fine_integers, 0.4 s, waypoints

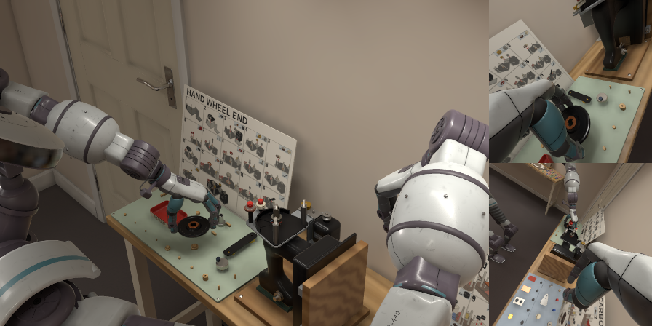R 687 -416 1168, -2 -17 -99, 10 98 -17, 4, tips 22 40 153, 24 76 155, 8 54 93. L 636 211 855, 0 -1 -100, -87 49 -1, 85, tips 21 -4 154, 34 -109 155, 9 -108 155. Base. Camera -111 -909 1948, 53 63 -56, 75 -67 -4
68666,-41603,116781,-1645,-31165,2649,408,2166,4048,15295,2377,7550,15490,847,5442,9310,63647,21087,85478,-15906,27086,-106,8477,2094,-375,15358,3372,-10934,15487,893,-10849,15462,0,0,0

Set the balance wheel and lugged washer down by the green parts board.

68631,-41630,116748,-1645,-31160,2645,416,2165,4037,15297,2324,7507,15495,846,5448,9342,63542,21372,82001,-15788,27156,-106,6994,2251,-2793,15282,3267,-9813,15489,900,-9726,15338,-17,10,0
